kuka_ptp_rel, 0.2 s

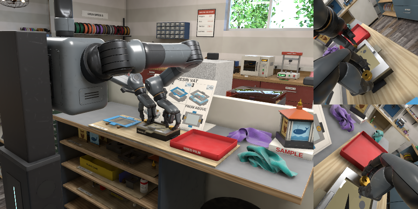R joints 87 41 -99 86 -102 97 -29, 512 -136 68, -1 1 -100, 3 -100 -1, 26, tips 16 25 123, 25 68 125, 6 67 125, -13 42 57. L joints 71 53 -90 86 -57 43 114, 508 23 66, 0 1 -100, 3 100 1, 26, tips 17 -26 123, 26 -69 126, 6 -67 125, -13 -42 57. Torso joints 713. Base. Camera -473 -838 473, 75 61 -24, 63 -77 2

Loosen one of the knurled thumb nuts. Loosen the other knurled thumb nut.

R: PTP_REL {A1 -3.51, A2 -2.67, A3 3.26, A4 -10.66, A5 9.03, A6 5.45, A7 13.44}
R: GRIP(38.6)
R: SET_thumb({thumb_x 0.5, thumb_y -2.1, thumb_z 0.0})
R: SET_index({index_x 0.5, index_y 3.3, index_z 0.0})
R: SET_middle({middle_x 0.0, middle_y 6.4, middle_z -0.7})
R: SET_ring({ring_x 0.1, ring_y -0.6, ring_z 4.2})
L: PTP_REL {A1 0.56, A2 -7.69, A3 1.76, A4 -11.26, A5 3.47, A6 17.67, A7 -22.46}
L: GRIP(38.1)
L: SET_thumb({thumb_x 0.0, thumb_y 2.5, thumb_z 0.0})
L: SET_index({index_x 0.7, index_y -6.2, index_z -0.2})
L: SET_middle({middle_x 0.0, middle_y -3.0, middle_z 0.0})
L: SET_ring({ring_x 0.0, ring_y 1.5, ring_z 4.7})
SET_base({forward 0.1, left 0.0, turn_left 0.05})
